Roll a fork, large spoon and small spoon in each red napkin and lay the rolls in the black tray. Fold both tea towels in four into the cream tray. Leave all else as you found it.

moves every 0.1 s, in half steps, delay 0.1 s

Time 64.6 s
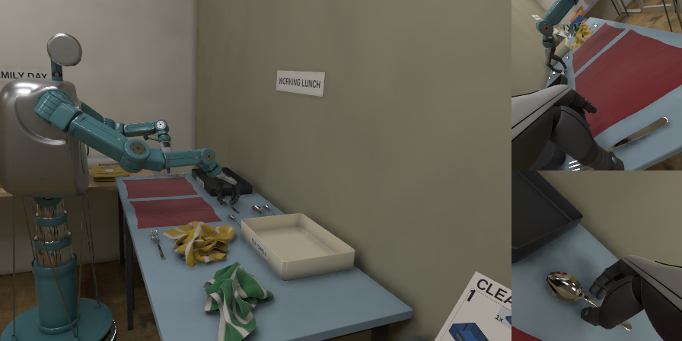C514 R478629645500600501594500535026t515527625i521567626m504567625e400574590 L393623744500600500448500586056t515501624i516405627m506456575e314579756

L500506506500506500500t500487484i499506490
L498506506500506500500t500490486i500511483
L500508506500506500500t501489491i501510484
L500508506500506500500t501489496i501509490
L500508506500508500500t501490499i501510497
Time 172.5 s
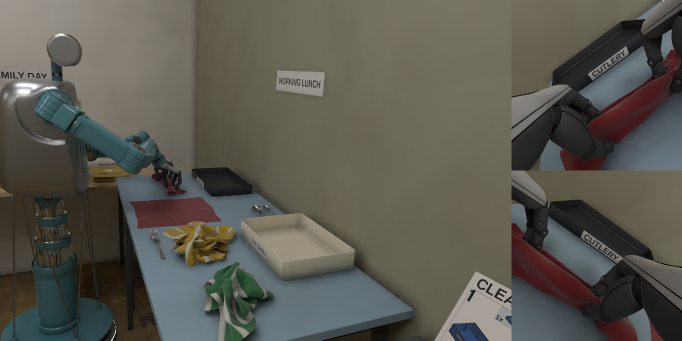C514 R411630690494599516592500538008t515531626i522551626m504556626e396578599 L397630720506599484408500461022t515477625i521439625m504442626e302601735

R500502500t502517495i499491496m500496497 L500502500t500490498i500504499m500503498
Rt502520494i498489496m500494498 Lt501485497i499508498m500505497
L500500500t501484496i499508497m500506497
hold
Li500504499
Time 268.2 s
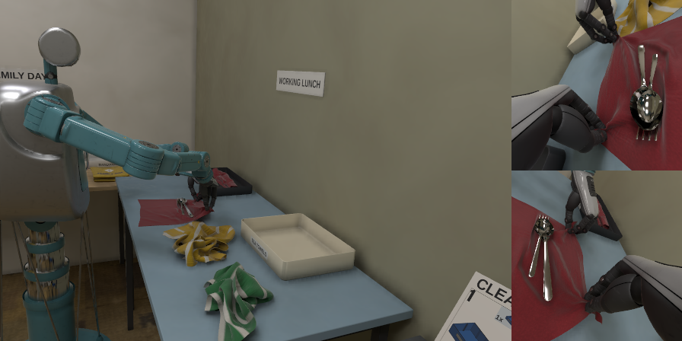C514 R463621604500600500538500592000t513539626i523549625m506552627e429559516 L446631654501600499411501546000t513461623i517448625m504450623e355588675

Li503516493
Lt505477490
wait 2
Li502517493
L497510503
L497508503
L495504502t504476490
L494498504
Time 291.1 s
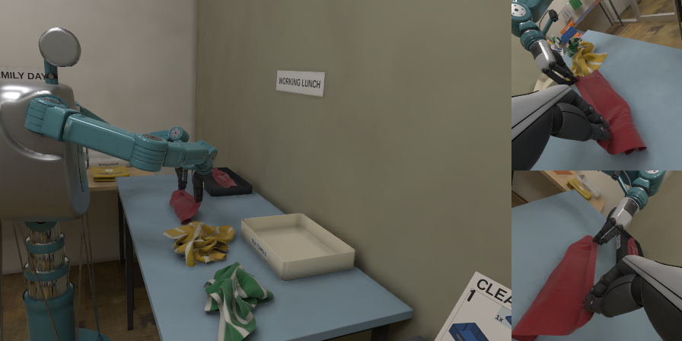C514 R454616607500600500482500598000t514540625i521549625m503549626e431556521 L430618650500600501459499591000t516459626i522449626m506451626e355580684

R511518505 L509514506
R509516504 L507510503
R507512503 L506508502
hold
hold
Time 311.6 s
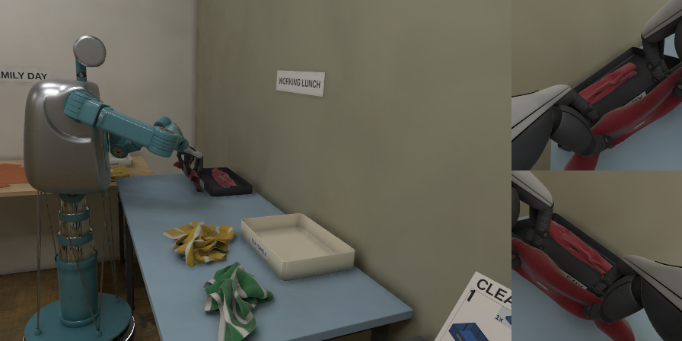C514 R436612690493599516592500538007t513531626i522553626m504554627e422562599 L423611720507598483408500462009t517472625i521444627m504451626e337597743

hold
hold
hold
hold
hold
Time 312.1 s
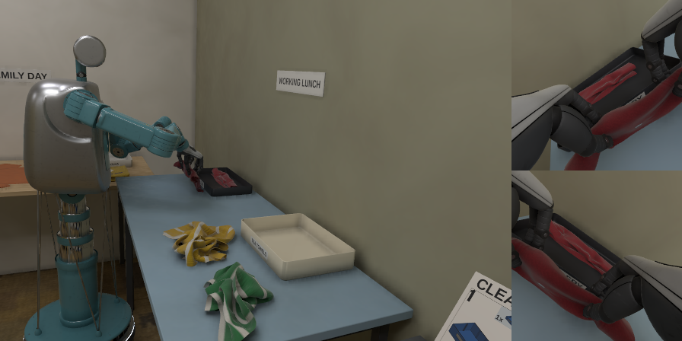C514 R436611689493599516592500538007t513531626i522553626m504554627e422562599 L423611720507598484408500462009t517472625i521444627m504451626e337597743

R505500504 L505500504
R509500510 L509500510
R513500516 L513500516
R518500520 L517498522
R524498527 L522498526
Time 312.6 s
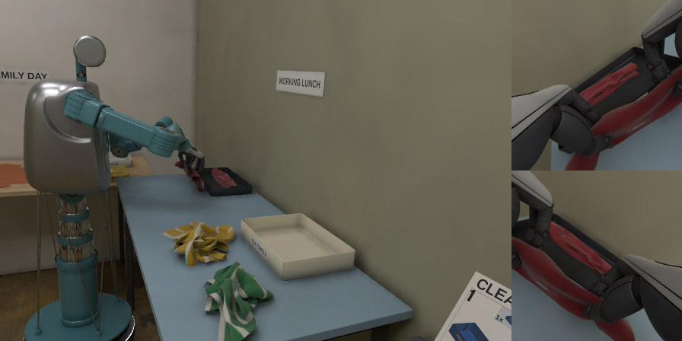C514 R437612691493599516592500538007t513531626i522553626m504554627e422562600 L425611722507598483408500462009t517472625i521444627m504451626e338597744

R528500531 L527500530
R530500532 L530502532
R531500530 L533500531
R534500529 L534500527
R534502527 L533502526
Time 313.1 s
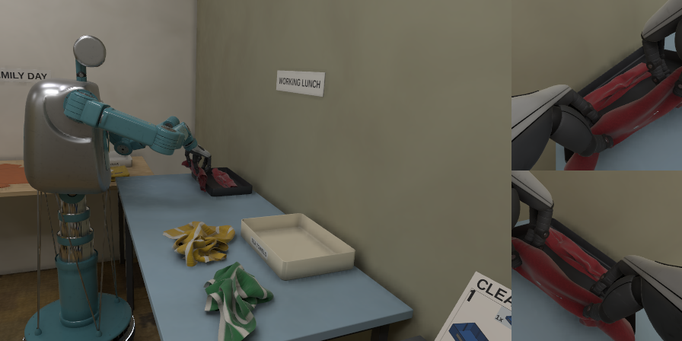C514 R445612700493599516592501538007t513531626i522553626m504554627e422561610 L433612730506598484408500462009t517472625i521444627m504451626e343593746

R536508523 L532508522
R533514520e497496525 L533514520
R526520515 L526520515
R520520510 L518520509
R511520504 L511518504
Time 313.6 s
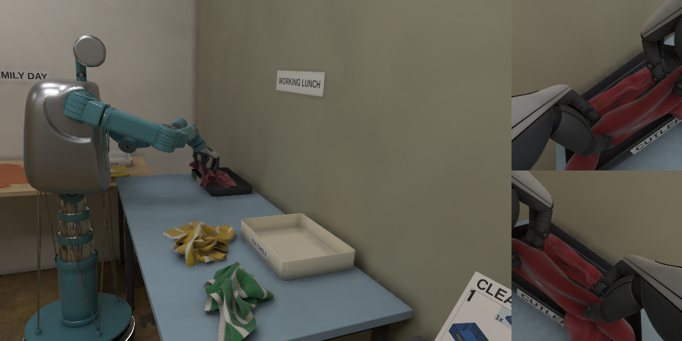C514 R453614705493599516592500538007t513531626i522553626m504554627e421561615 L441614735507598483408500462009t517472625i521444627m504451626e346590745

R509514504 L509512504
hold
L502502501
hold
hold
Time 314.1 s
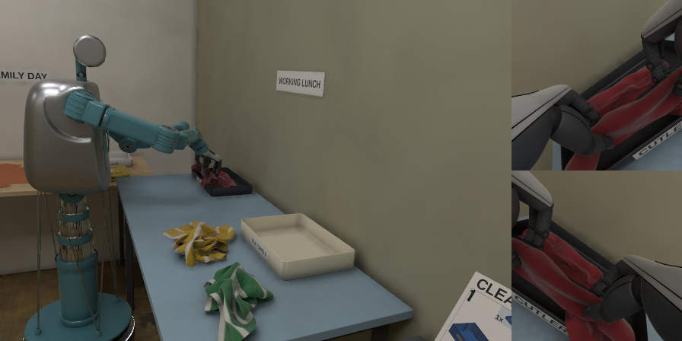C514 R455617706493599516592500538007t513531626i522553626m504554627e420562617 L443617736507598484408500462009t517472625i521444627m504451626e347590745

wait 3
L499498497
hold
L499500497
hold
hold
Rt503515496i499492497
Rt503518495i499491496m500493496
R499498502t503520494i498489496m501492496 L501496498
R501494503t504522494i498488496m501491496 L503494499
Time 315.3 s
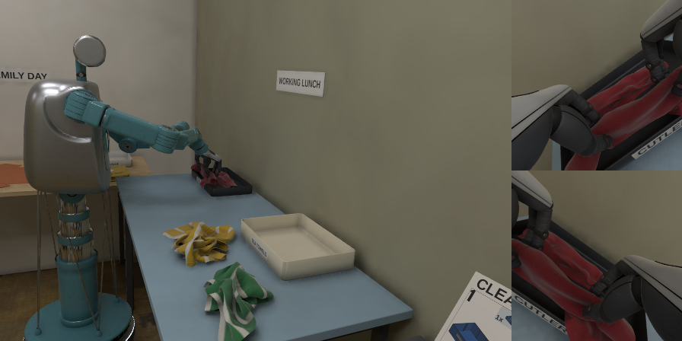C514 R455617705493599516592500538007t513531626i522552626m504554627e420562617 L443617736507598484408500462009t517472625i521444627m504451626e347590745

R501490503t504524493i498487495 L504492500
R504488501 L504490501
R506486502t504524492i499486494m500490495 L506486500
R507484503 L508484501
R509484504t504519494i500489496m500492496 L512488503
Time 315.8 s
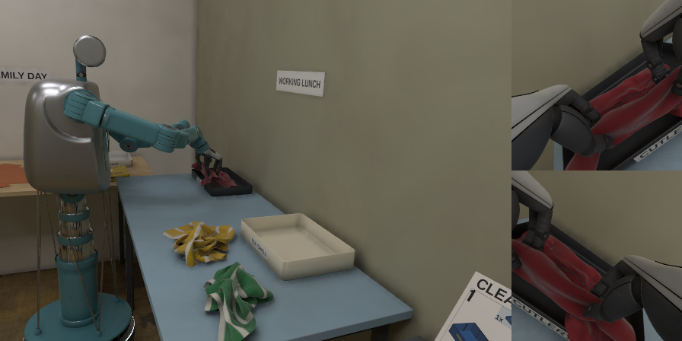C514 R456615706493598516592500538007t512532626i520552626m504554627e421561617 L443615736507598484408500462009t517472625i521444627m504451626e348589745

R511486504t504518495i501491496 L513490505
R512488507t504515496i501492497m501493497 L513492505
R514490508 L515494506
R517492507t504516496 L516496504
R519494507t504518495i499490496 L516496504
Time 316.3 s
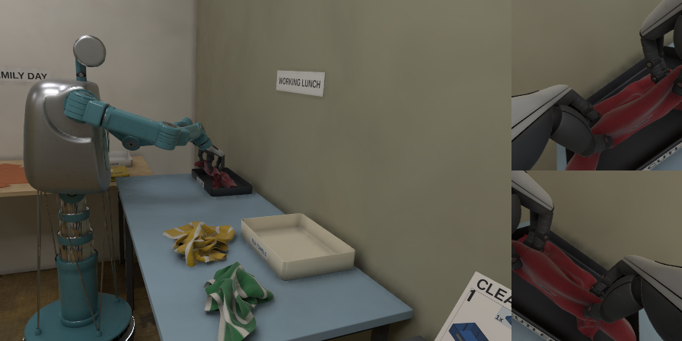C514 R459611707493599516592500538007t512532626i522553626m504554627e421559619 L447613737507598483408500462009t517472625i521444627m504451626e352586744

R516496509t504519494i498489496m501492496 L516496504e511488504
R512498507t504521494i498488496m501491496 L511498504e509486510
R509498506t504523493 L509500504e506488511
R506498502t504524492i499486494m500490495 L506500502e504490510
R504500501t504523493i499488495 Le501494507
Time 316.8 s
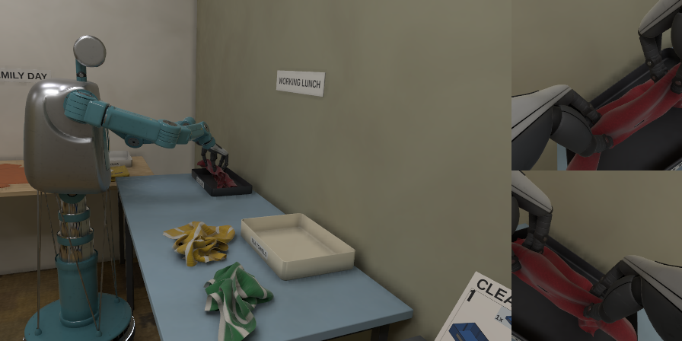C514 R463611709493599516592500538007t512532626i521552626m504554627e421558622 L450612739507598484408500462010t517472625i521444627m504451626e354583746

Rt504521494i498489496m500491496
Rt504516496i498492497m501493497 L500500500
Rt504515496i498493497
Rt504516496
hold
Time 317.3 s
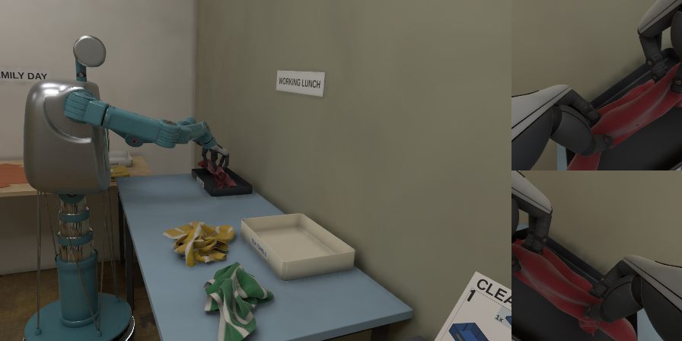C514 R463611709493598516592500538007t512531626i521551626m504554627e421558622 L451612739507598483408500462009t517472625i521444627m504451626e354583747

hold
R498500499
R499500497
hold
hold
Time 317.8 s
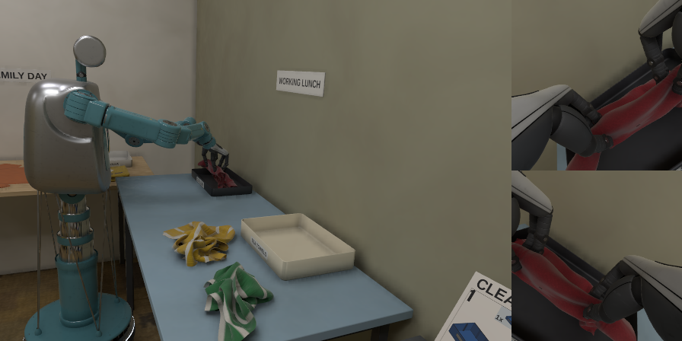C514 R463611709493598516592500538007t512530626i521551626m504553627e421558622 L451612739507598483408500462009t517472625i521444627m504451626e354583747

hold
R498502499 L498500499
R496504499 L496502499
R494508498 L494506498
R493510497 L493508497
R491512496 L491512496
R489514496 L491514496
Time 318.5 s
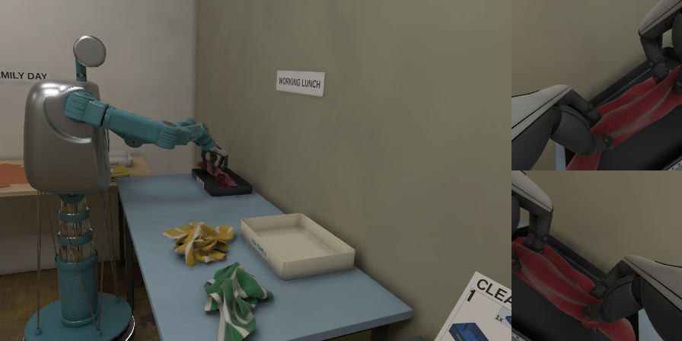C514 R462612708493599516592500538007t512530626i521551626m504553627e421559621 L449614738507598484408500462009t517472625i521444627m504451626e353584747

R491516494 L491514496
R491516494 L491514494
R491518496e500502496 L493514497
R493518497 L493516497
R494518498 L493516497
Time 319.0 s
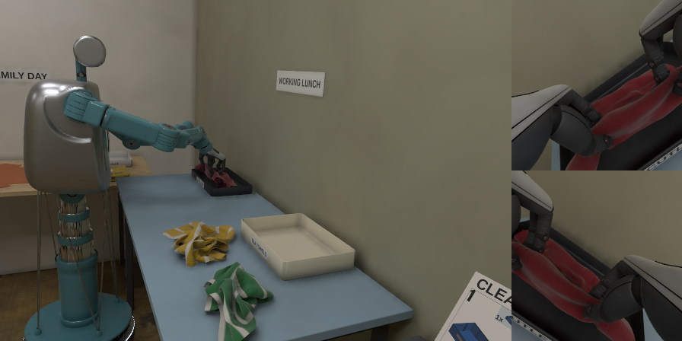C514 R460617707493599516592500538007t512530626i521551626m504553627e420561619 L447617737507598484408500462009t517472625i521444627m504451626e351586746

R493520497 L493516497
R494518498 L494516498
R496518499 L496518499
R496520499 L496518499
R496520499 L498516499
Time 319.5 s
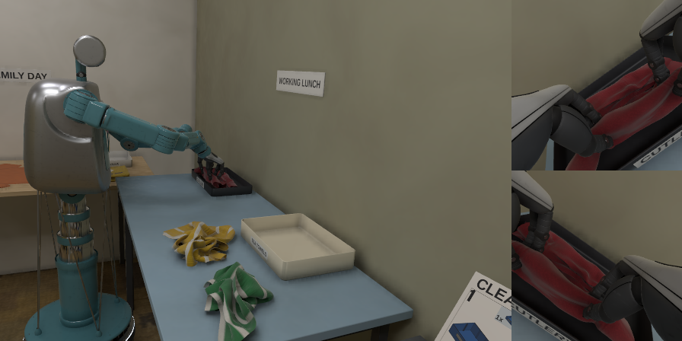C514 R458621706493599516592500538007t512530626i521551626m504553627e419563619 L446622736507598484408500462009t517472625i521444627m504451626e349588746

R500520500 L500516500
R502518501 L502518501
R506518502 L507516503
R512516503 L509512504
R511512504 L511508504
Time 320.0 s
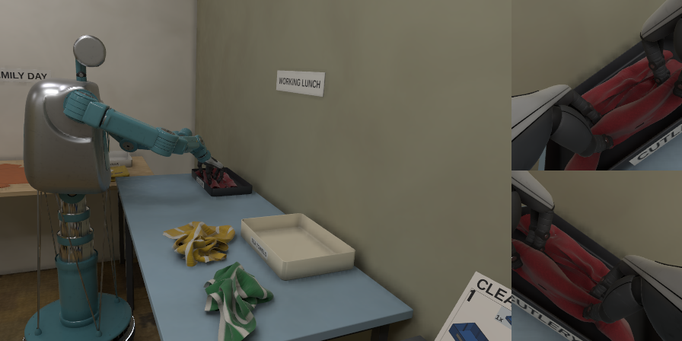C514 R458626707493599516592500538007t512530626i521551626m504553627e418566620 L446627737507598484408500462009t517472625i521444627m504451626e348589745

R511508504 L509508504
R507508503i500493498 L507504503
R507508503t503520495i500492497m500494497 L507502503
Rt504521494i500491496m500493496
Rt504523493i499489496 L503502499
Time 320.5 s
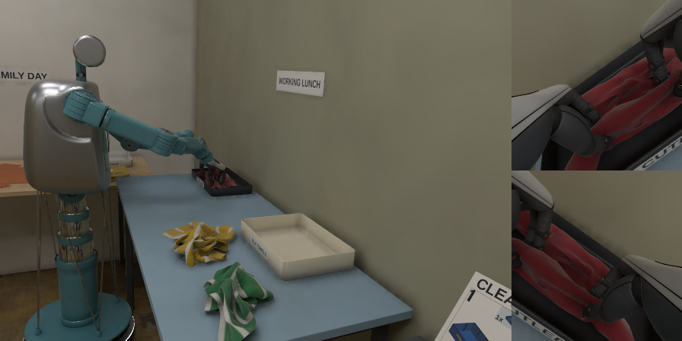C514 R461628708493598516592500538007t513530626i522551626m504553627e417566623 L449628738507598484408500462009t517472625i521444627m504451626e350588744

Rt504524493m500492496
Rt504525492i498487495m501491496
Rt504525492
hold
Rt504526492m500490495
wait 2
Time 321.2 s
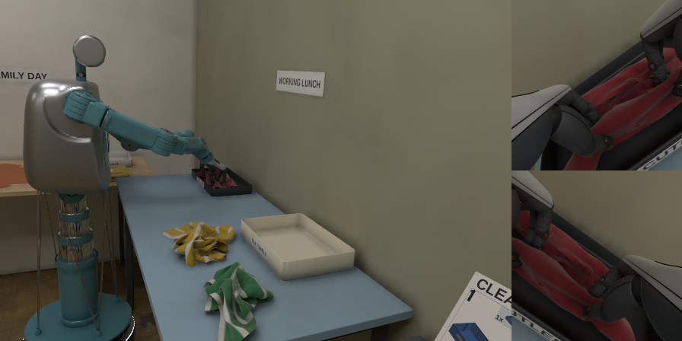C514 R461628708493599516592500538006t513531626i523550626m504553627e417566623 L449628738507598484408500462009t517472625i521444627m504451626e350588744

R500502500 L500498500
R498498499 L498494499
R498490499 L498488499
R496482499 L496482499
R494476498t503521494i497491496m501492496 L494476498
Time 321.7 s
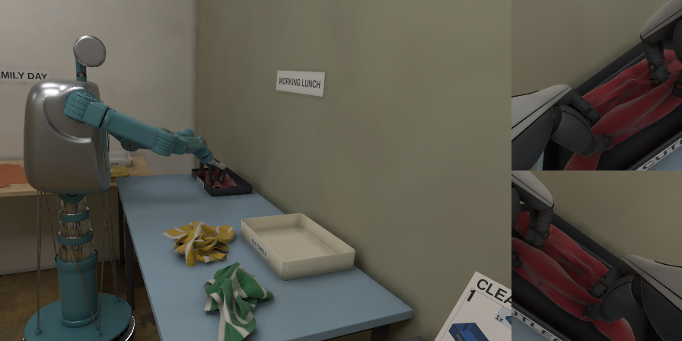C514 R461626707493599516592500538006t513531626i523550626m503553627e418565622 L448626737507598484408500462009t517472625i521444627m504451626e350588744

R494472498t503517496i497494498m501493497 L493474497
R492470499 L493472497
R490472498 L491474496
R489472496e511484489 L489474496
R489474496t503518495i499492497 L489476496
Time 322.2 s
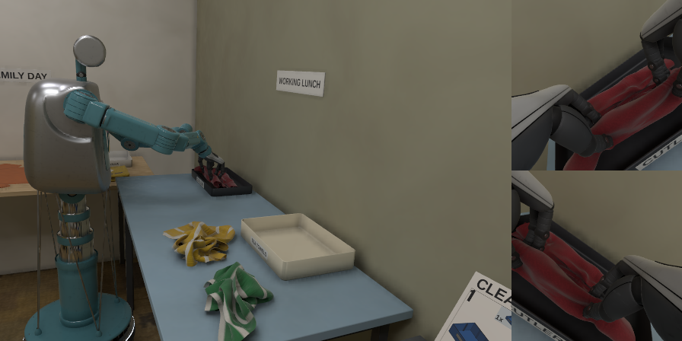C514 R458619706493599516592500538006t513531626i521550626m504554627e420562619 L446619736507598484408500462009t517472625i521444627m504451626e349588746

R487476495i499493497 L487476495
R487474495t503517496 L486478492
R485474494 L484478491
R485476494t503516496i499494498 L485478494
R487480495 L487482495
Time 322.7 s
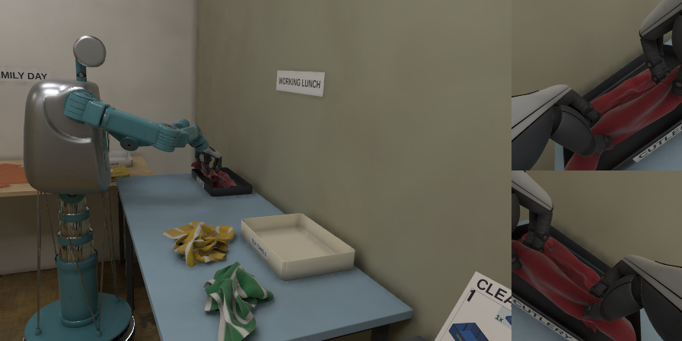C514 R455612705493599516592500538006t513531626i521550626m504554627e422560615 L442613735507598484408500462009t517472625i521444627m504451626e348588748

R489484496 L489486496
R490488498i500494498 L491488496
R494490498 L493492497
L497496497
R500498500
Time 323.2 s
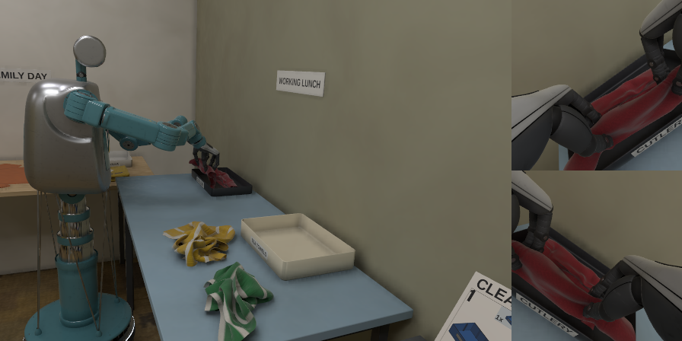C514 R453609704493599516592500538005t513532626i521550626m504553627e422559614 L440611734507598484408500462009t517472625i521444627m504451626e347588748

hold
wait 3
R499502502 L502502501
R501506503 L504504501
R504510501 L506508502
R507514503 L508510501
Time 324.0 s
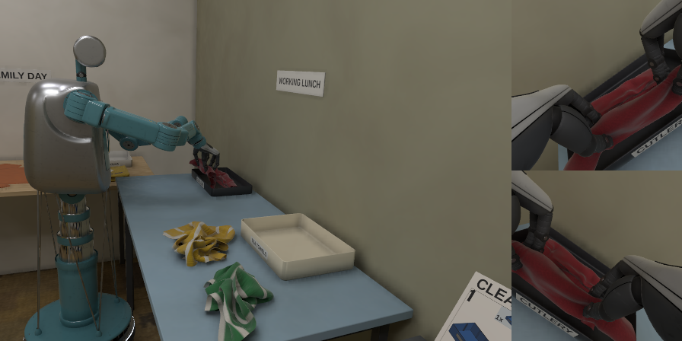C514 R453610704493599516592500538005t513532626i521550626m504553627e422559614 L441611734507598483408500462009t517472625i521444627m504451626e347588748

R509518504 L512512503
R509520504 L513514505
R509520506 L513516505
R511518504 L513516505
R513518505 L515516506
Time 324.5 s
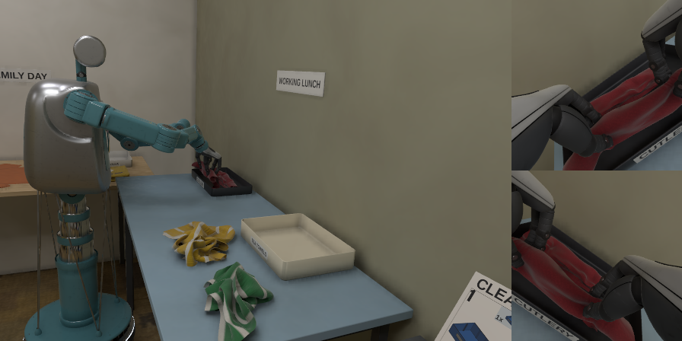C514 R456615705493599516592500538005t513531626i521550626m504553627e421561616 L444616736507598483408500462009t517472625i521444627m504451626e349588747

R515518506 L515516506
R515518506 L515516506
R515516506 L515514506
R515516506 L515516506
R514516508 L515516506
